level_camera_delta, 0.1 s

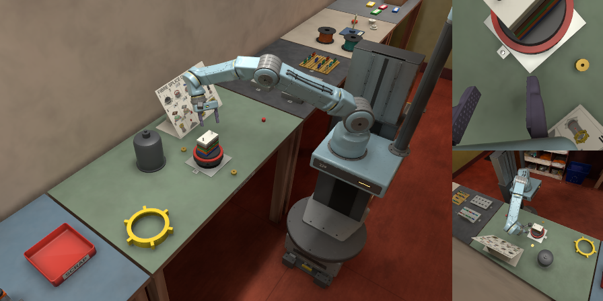R -97 914 1224, 18 86 -47, -93 0 -37, 59. Camera 1040, 0 66 75, 100 0 0

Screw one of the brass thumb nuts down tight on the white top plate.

R484514503511452507479
